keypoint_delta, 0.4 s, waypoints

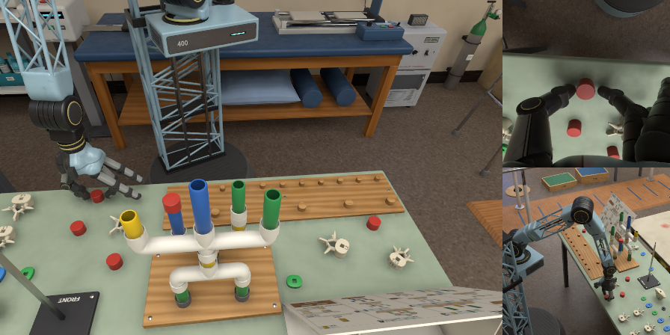R -439 674 594, 0 100 0, 99 0 11, 39, tips 0 -31 176, 30 124 157, 0 31 178, -30 122 160. Base. Camera 1421, 2 69 73, 100 -2 0

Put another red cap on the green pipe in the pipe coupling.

R500500501522501502477501497t500508500i500500500m500494500r500503498 B500500500
